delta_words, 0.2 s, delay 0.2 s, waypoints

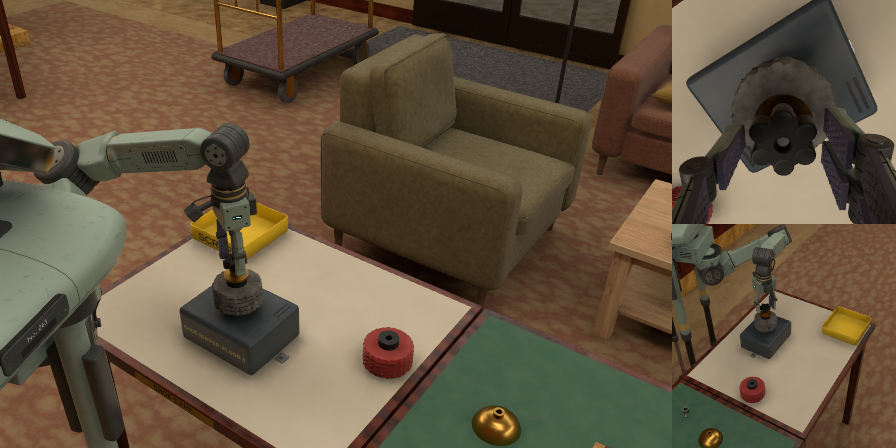R -194 839 1144, 0 100 0, -41 0 91, 57. Base. Camera 1047, 0 55 83, 100 -1 0

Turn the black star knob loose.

R right 0 tipaway 0 close 42 B500500500
